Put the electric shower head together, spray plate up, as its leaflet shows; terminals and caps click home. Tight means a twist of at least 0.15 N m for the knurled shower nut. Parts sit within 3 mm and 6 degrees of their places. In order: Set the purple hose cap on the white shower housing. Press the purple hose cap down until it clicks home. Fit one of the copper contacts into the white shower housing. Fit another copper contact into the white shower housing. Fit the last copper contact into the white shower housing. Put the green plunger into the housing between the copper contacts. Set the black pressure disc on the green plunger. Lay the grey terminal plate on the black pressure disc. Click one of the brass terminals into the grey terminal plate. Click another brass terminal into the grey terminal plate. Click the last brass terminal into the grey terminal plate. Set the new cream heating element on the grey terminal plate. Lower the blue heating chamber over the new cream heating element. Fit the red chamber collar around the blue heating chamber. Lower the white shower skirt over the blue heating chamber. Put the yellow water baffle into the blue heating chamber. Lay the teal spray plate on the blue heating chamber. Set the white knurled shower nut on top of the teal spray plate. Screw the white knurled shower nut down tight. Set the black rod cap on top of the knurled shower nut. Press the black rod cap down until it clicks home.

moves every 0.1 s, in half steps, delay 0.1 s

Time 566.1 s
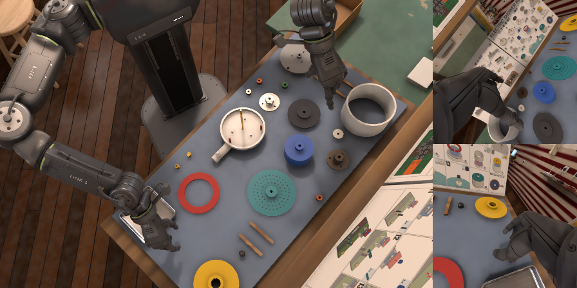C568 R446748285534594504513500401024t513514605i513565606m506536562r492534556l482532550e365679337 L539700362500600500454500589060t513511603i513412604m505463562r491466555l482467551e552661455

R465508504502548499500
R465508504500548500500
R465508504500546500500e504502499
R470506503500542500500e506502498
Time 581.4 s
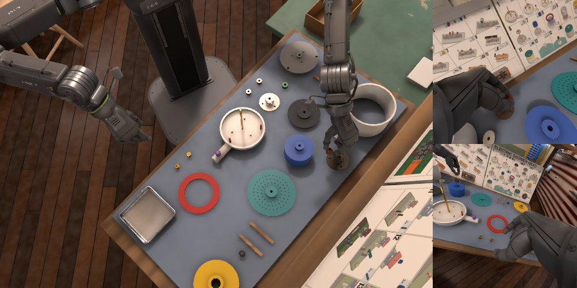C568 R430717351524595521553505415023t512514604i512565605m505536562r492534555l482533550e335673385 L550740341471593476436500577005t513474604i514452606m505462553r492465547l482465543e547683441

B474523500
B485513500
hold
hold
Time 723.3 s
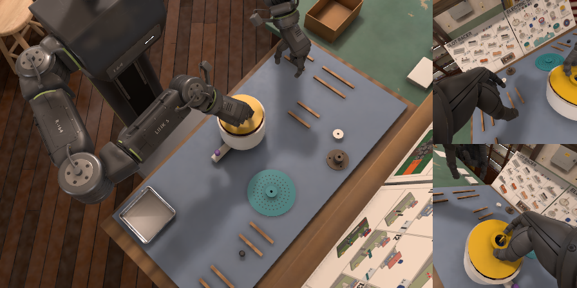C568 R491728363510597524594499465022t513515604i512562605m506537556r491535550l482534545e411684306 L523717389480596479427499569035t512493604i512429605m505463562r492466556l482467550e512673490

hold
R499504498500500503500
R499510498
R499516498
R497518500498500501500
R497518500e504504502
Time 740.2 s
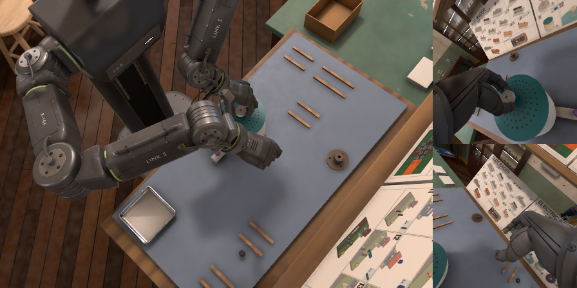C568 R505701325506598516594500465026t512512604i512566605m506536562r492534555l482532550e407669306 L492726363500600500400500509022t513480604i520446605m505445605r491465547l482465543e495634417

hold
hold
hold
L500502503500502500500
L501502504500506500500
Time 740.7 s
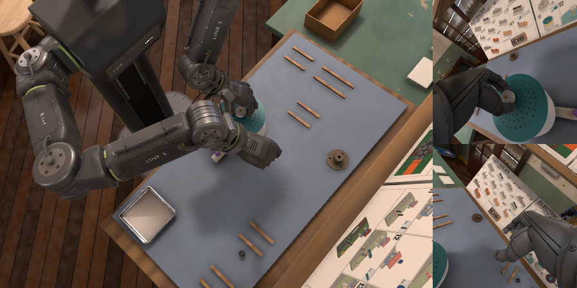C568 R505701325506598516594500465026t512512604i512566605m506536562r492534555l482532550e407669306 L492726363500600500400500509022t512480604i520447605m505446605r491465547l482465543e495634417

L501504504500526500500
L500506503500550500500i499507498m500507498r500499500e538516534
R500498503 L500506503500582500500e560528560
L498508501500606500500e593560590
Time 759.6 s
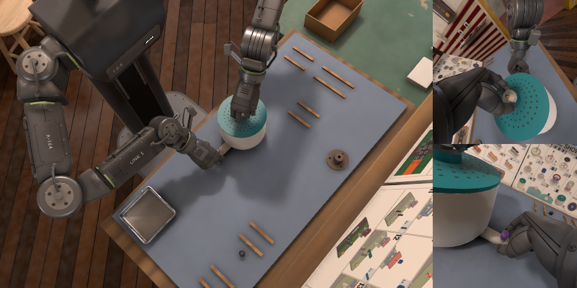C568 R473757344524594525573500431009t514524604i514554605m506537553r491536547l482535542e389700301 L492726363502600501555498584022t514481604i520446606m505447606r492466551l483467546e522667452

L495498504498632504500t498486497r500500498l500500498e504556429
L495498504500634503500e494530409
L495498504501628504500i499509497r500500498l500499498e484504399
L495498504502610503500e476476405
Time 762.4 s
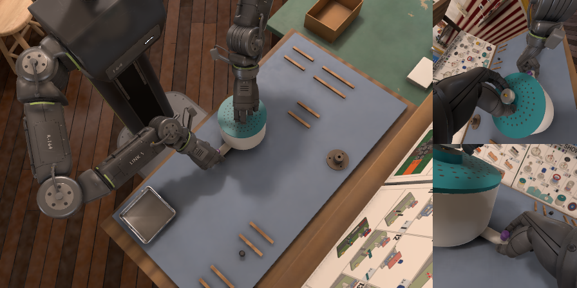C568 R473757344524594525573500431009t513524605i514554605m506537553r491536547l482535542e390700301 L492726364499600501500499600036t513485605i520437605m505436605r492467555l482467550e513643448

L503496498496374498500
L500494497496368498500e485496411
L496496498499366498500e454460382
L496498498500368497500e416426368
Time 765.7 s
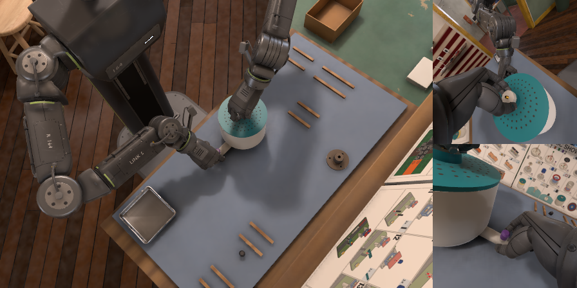C568 R473757344524594525573500431009t514524604i514554605m506537553r491536547l482535542e389700301 L492726363501600501576498565022t515482605i520448606m505448606r492467550l482467545e522670448

L498498504500620503500t497486497r500499499l500499499e480494404
L498498504500598503500e476474415
L500498503500564500500
L500498503500532500500e487482467
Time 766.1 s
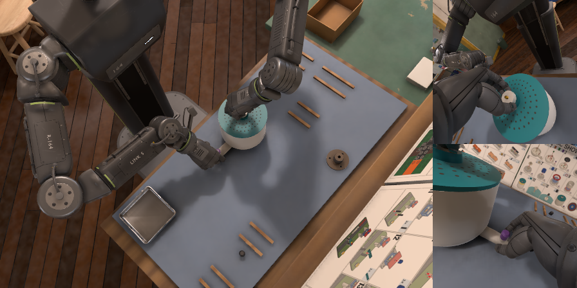C568 R473757344524594525573500431009t514524604i514554605m506537553r491536547l482535542e390700301 L491726364500600500600500498022t514482605i520448606m505448606r492466549l482466544e520671433

L498498501r499499499l500499499
hold
hold
L502498499t500488497i499507497m500508496
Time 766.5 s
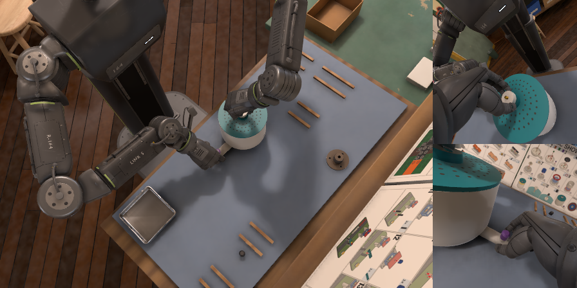C568 R473757344523594525573500431009t514524604i514554605m506537553r491536547l482535542e390700301 L491726364500600500599500484022t513482605i520448606m505448606r491465548l482465543e519669429

L502500499502498499500t500495499i500503499m500503499e495490494
L504500499t500501500i500499500m500499500e495488494
L504498499502492499500i500499500m500499500
L503500500500472500500t500502500i499499500m500499500
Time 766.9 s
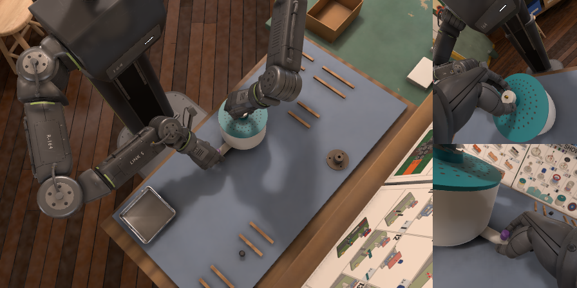C568 R473757344524594525573500431009t514524604i514554605m506537553r491536547l482535542e390700301 L492726363500600500599500485025t514483605i520446606m505445607r491465547l482465543e519668429

L501500502500448500500t500503500i499499500m500499500
L500500503499414498500t500505500i499496499m500496499r500500501l500501501e514486565
L500500500499390498500t500505500i499490499m500491498r500500503
L498498501500374500500t499502500i500490499m500491498r500501503l501502504e503458588
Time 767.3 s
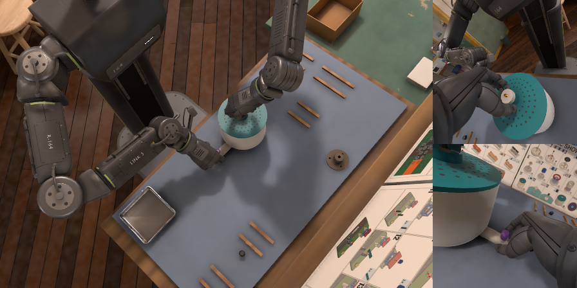C568 R473757344523594525573500431009t514524604i514554605m506537553r491536547l482535542e389700301 L493726363501600501596499529036t513487605i520439606m505439606r491465549l481466544e520665439

L498498501498368501500t499498500i500493499m500495499r500501506l500501503
L497496502498370501500i501500500m500501500e483434560
L494496499496376501500l500500501
L494496499496394501500i500503501l501500501
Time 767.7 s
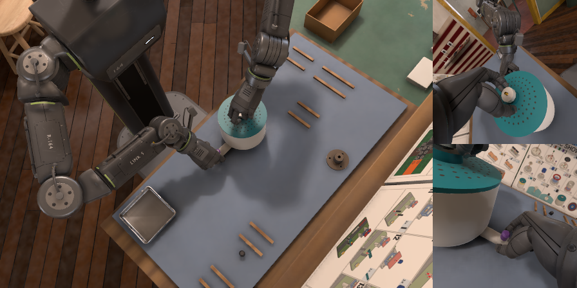C568 R473757344523594525573500431009t514524604i514554605m506537553r491536547l482535542e389700301 L493727363501600502548498588038t512486605i520434605m505436605r491466554l481467547e517653449

L494496502497416502500i500502500r500500501l501500501e429378466
L494496505500430503500l500500501e456432475
L495498504500438503500l500500501e499496498
L498500501500426500500l500500501e533550507
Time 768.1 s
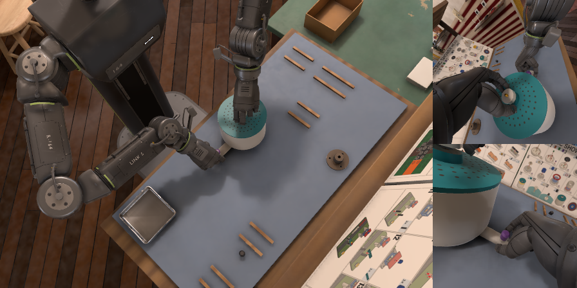C568 R473757344524594525573500431009t514524604i514554605m506537553r491536547l482535542e390700301 L492726364500600501508499600037t512486605i520437605m505436605r491466555l482467548e509639445

L502498499499402498500l500500501e548582497
L502496499499380498500l500500501
L502494499496368498500
L497496500497366500500l501500501e464476392
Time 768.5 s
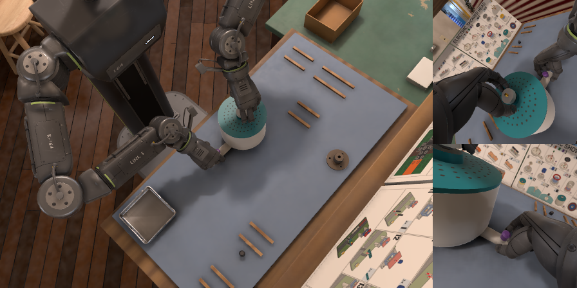C568 R473757344523594525572500431009t513524604i514554605m506537553r491536547l482535542e389700301 L493726364499600502451498587037t512486605i520437605m505436605r491467555l482467549e515648445

L496498501499368498500e422434373
L496498501500376497500e397418377
L498498501502392496500e407440400
L498498501500422497500
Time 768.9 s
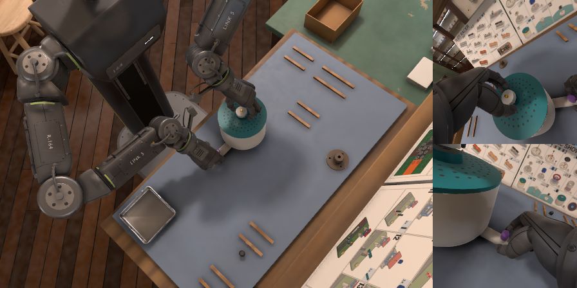C568 R473757344524594525573500431009t514524604i514554605m506537553r491536547l482535542e390700301 L492726363499600500402499521037t512486605i520437605m505436605r491466555l482467550e501638421

L500498503502456499500
hold
hold
L497498502500500500500
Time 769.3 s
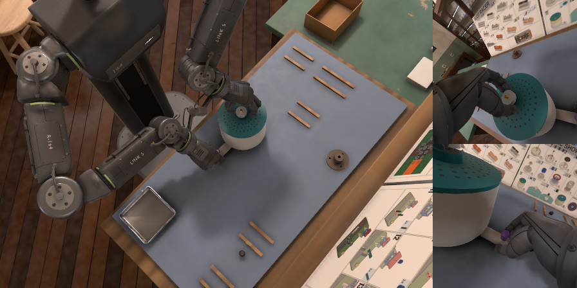C568 R473757344524594525573500431009t514524604i514554605m506537553r491536547l482535542e389700301 L492726363500600500400500502037t512486605i520437605m505436605r491466555l482467550e498637417

hold
L500500503t500495500i500505500m500505500
L502500503500502500500
L502500503500504500500t500495500i500505500m500505500
L502498503t500499500i500505500m500505500
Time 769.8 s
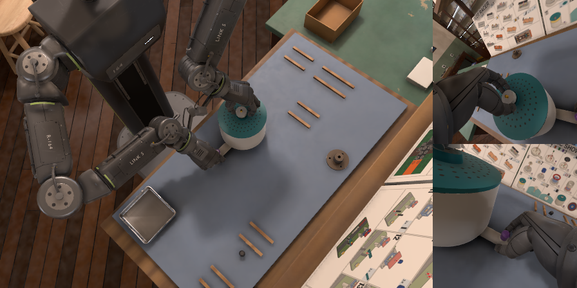C568 R473757344524594525573500431009t514524604i514554605m506537553r491536547l482535542e389700301 L492726363500600500400500503029t512483605i520441605m505441605r491466555l482467550e498637417

L503498500500516500500i500505500m500505500
L503500500500538500500t500500499i500505500m500505500
L501500502500570500500i500505500m500505500e525496546
L498500501500600500500i500505500m500505500e547510575
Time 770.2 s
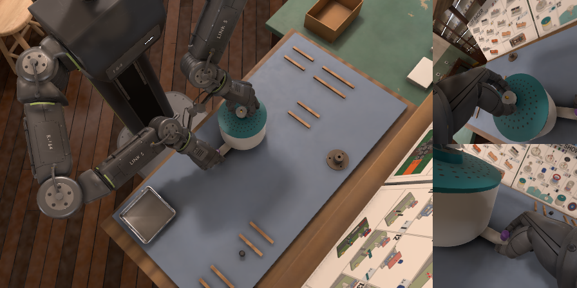C568 R473757344524594525573500431009t514524604i514554605m506537553r491536547l482535542e389700301 L493726363500600500401500517025t513484605i520447605m505447605r491466555l482467550e499637419

L496498501498620501500t500495500i499501500m500500499e581550604
L496498501498628501500t500489499i499503499m500502499r500500499l500500499e597586622
L497500502498632501500t501484497i499506497m500505497r500500497l500500498e588598624
L497500502497632500500t501484496i499509497m500507497e563586610
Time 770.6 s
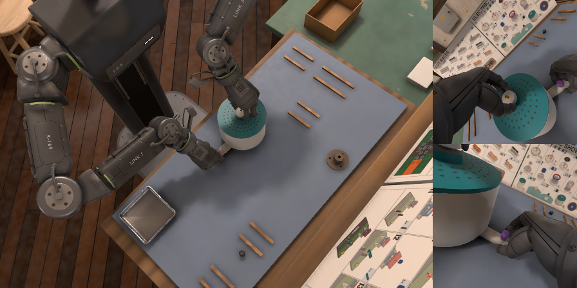C568 R473757344523594525572500431009t513524604i514554605m506537553r491536547l482535542e389700301 L492726363499600501444498583022t513482605i520446606m505447605r491466554l482467549e514647440

L497500502497628500500t501484496i498511497m500509497l501500498e538566584
L497498502498622501500r500500498l501500498
L497498500498616501500t500485497r500500498e524564532
L497498500497616502500r500500498l500500498e530594513
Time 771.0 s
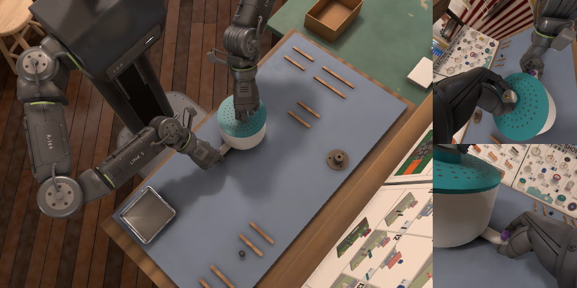C568 R473757344524594525573500431009t514524604i514554605m506537553r491536547l482535542e389700301 L492726363501600502507498600022t513481604i520446606m506447605r492467552l483467547e518654451

L497500502497622502500
L498500504498628504500t500484496r500500498l500500498
L496500505501632504500
L495500504501634504500e497538412
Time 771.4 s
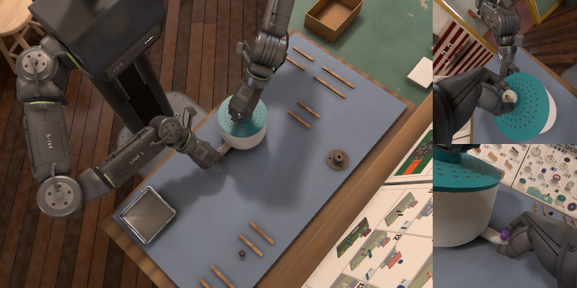C568 R473757344524594525573500431009t514524604i514554605m506537553r491536547l482535542e389700301 L492726363502600501578498563021t513481605i520446606m506448605r492467549l482467544e523672448

L496500505501632504500r500499499l500499499e486510402
L496498505500616503500e479482406
L498498504501594502500e473464415
L500498503501560502500
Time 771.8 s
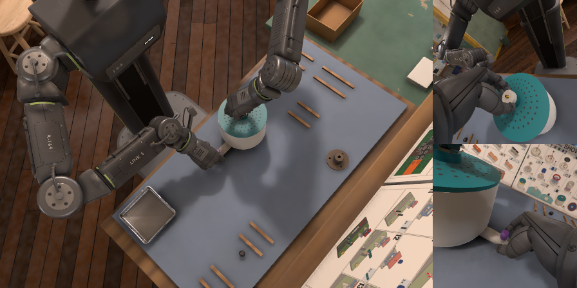C568 R473757344524594525573500431009t514524604i514554605m506537553r491536547l482535542e390700301 L491726363500600500600500497021t513481605i520446606m506447606r492466548l482466543e520671433

L500498503m499509496r500499499l500499499e486478468
hold
Rt499514496
hold
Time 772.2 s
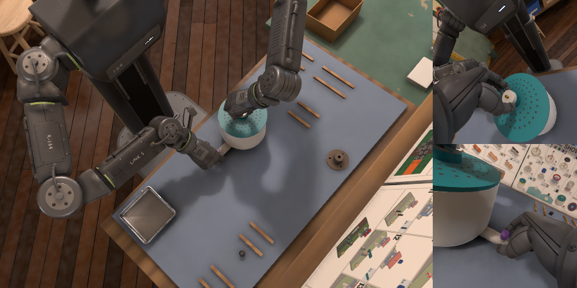C568 R473757344524594525573500431009t514524604i514554605m506537553r491536547l482535542e390700301 L492726363500600500599500484021t512481605i520446606m505448605r492465548l482465543e519668429

Lt501489497i499508497m500507497r500499500
L500500503t500496499i500503499m500502499
L501500502t500501500i500499500m500499500r500501500
L502500503503498500500t500501500i500499500m500499500r500501500
L504500502503492500500t500502500i499499500m500499500
L501500502502472499500t500503500i499499500m500499500
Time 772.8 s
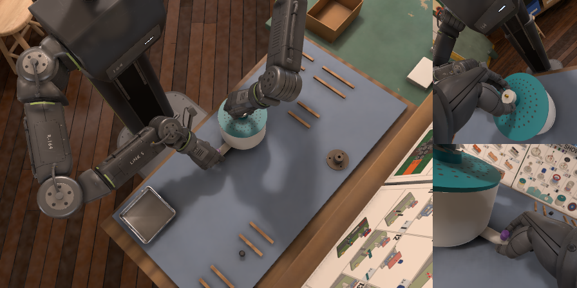C568 R473757344524594525573500431009t514524604i514554605m506537553r491536547l482535542e390700301 L492726363500600500599500484026t512482604i520443606m505444606r492465548l482465543e519668429

L501500502500446500500t500505500i499495499m500494499r500500501l500500501
L500500503500414500500t500505500i500491499m500491499e514486565
L500500503500388500500t500501500i500492499m500492499r500501505l500501503
L497498502500374500500i500497500m500497500r500501504l501502505e503456588
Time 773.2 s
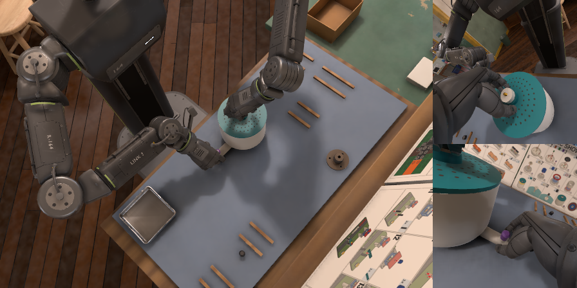C568 R473757344523594525573500431009t513524604i514554605m506537553r491536547l482535542e390700301 L493727363501600501598499520038t512487604i520436605m505436605r492466549l482465544e520668435

L495496504500368503500t500498500i500501500m500501500
L494496502500370503500i500502500r500500502l500500503e482430556
L494496499497376502500l500500501
L494496499496396501500i500501500r500500502l500500502
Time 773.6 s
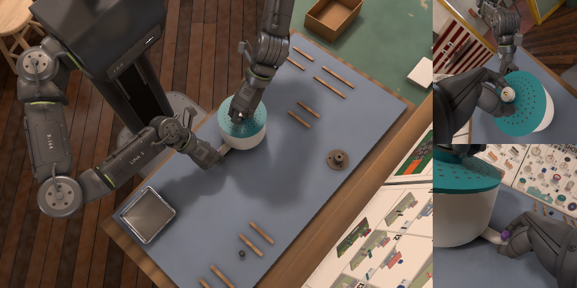C568 R473757344523594525572500431009t513524604i514554605m506537553r491536547l482535542e389700301 L493727364501600502548498588037t512485604i520436605m505436605r492466553l482467549e518654450

L494494502498416501500l500500501e429378466
L495496504500430503500r500500502l500500501e455430474
L495498504501436502500e498496497
L497500500500426500500e534552509
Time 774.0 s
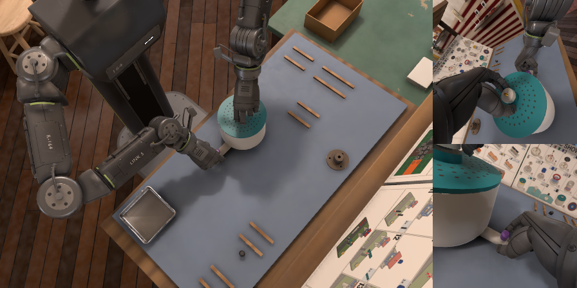C568 R473757344524594525573500431009t513524604i514554605m506537553r491536547l482535542e390700301 L492727364499600501503499600037t512485604i520436605m505436605r492467555l482467550e510639446

L500498500499402498500e548584497
L502496499496380498500
L502494499496368498500
L498496497496368498500e464478389
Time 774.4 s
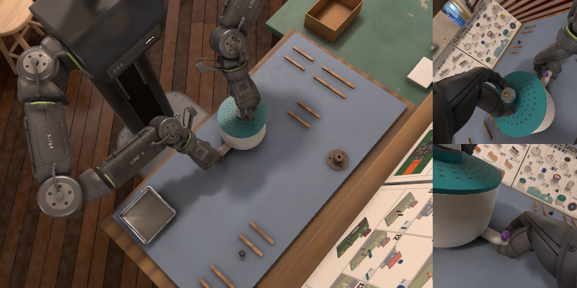C568 R473757344523594525572500431009t513524604i514554605m506537553r491536547l482535542e389700301 L492727364499600501451499587037t512485604i520436605m505436605r492466556l482467550e515649445

L496498498499368498500e422434371
L496498501500376497500e393414375
L498498501500392497500e393426395
L500496503500422497500e419452429
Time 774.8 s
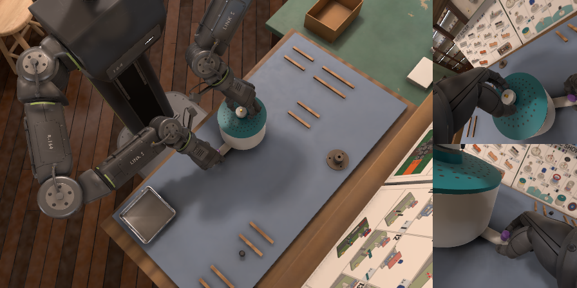C568 R473757344524594525573500431009t513524604i514554605m506537553r491536547l482535542e390700301 L492727363499600499402500522037t512485604i520436605m505436605r492466556l482467550e501638421

L500498503502456499500
hold
hold
hold
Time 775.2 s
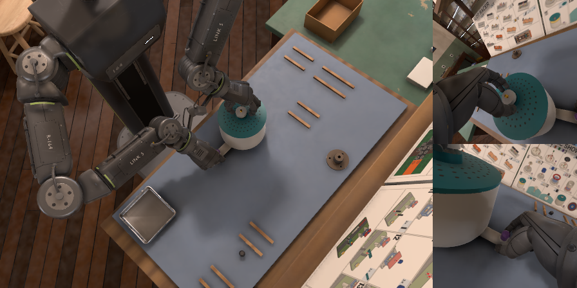C568 R473757344523594525572500431009t513524604i514554605m506537553r491536547l482535542e390700301 L492726363500600500400500503037t512485604i520436605m505436605r492466556l482467550e496635416

hold
Lt500495500i500505500m500505500
L500498500
Rt501515496 L501498502500502500500i500505500m500505500
L503498500500508500500t500501500i500505500m500505500
L501500502500528500500i500505500m500505500
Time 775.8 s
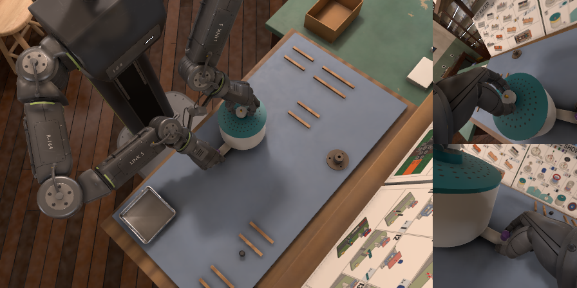C568 R473757344524594525572500431009t513524604i514554605m506537553r491536547l482535542e389700301 L492726363500600500400500503028t512482605i520442605m505442605r492466556l482467550e496635417

L501500502500552500500i500505500m500505500
L498500501500584500500i500505500m500505500e545510563
L497498500500610503500m500505500e585548596
L496498501498626501500t500494499i500502499m500501499e606582620
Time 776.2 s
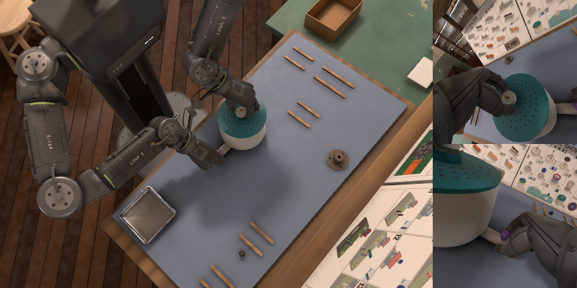C568 R473757344524594525573500431009t513524604i514554605m506537553r491536547l482535542e389700301 L493726363500600500404500530025t512484605i520446606m505447605r492466556l482467550e499635422

L497500502498632501500t501488498i499504498m500503498r500500498l500500498e601596627
L497500502497632500500t501483496i499507497m500506497e578594619
L497498502497632500500i499508497r500500497l501500498e553584600
L497498502498626501500i499510497m500507497l501499498e531560572
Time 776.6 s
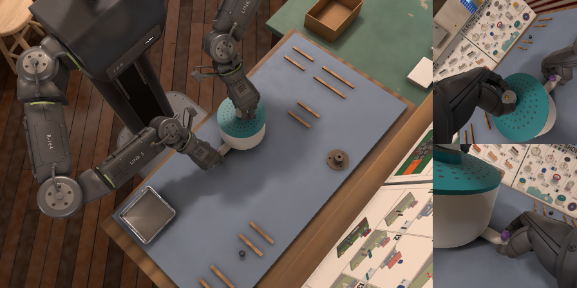C568 R473757344523594525572500431009t513524604i514554605m506537553r491536547l482535542e389700301 L492727363499600501452498588023t513482604i520446605m505447605r492466554l482467548e515649442

L497498500498618501500r500500498e523554543
L497498500496612501500t500486497r500500498l500500498e524570525
L497498500497612502500
L497498502498618504500r499500498l500500498
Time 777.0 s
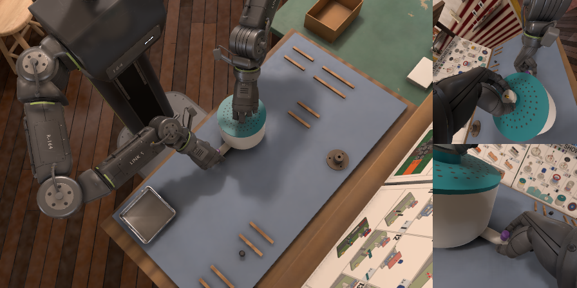C568 R473757344524594525573500431009t513524604i514554605m506537553r491536547l482535542e389700301 L492727363501600501531498595022t513481604i520446605m505447605r492467551l482466546e521663452

L497498502500624503500
L495498504500630503500r500500498l500500498
L495498504500634503500e495540411
L495498504501628504500e486512405
